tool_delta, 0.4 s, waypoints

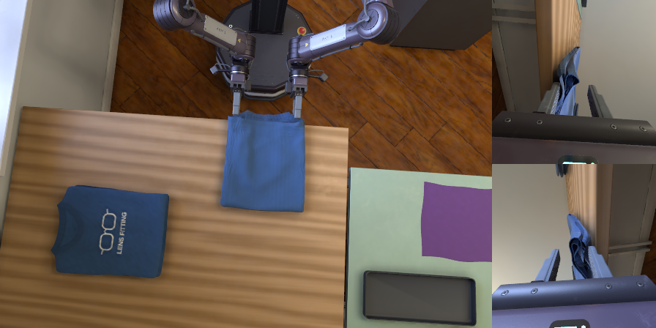R -25 1236 358, -7 11 -99, 0 99 11, 45. L 184 1236 346, -7 10 -99, -1 -99 -10, 45. Base. Camera 2074, 1 99 14, 100 -1 0

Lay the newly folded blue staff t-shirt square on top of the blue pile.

R499494525496499501500 L500505525504500499500
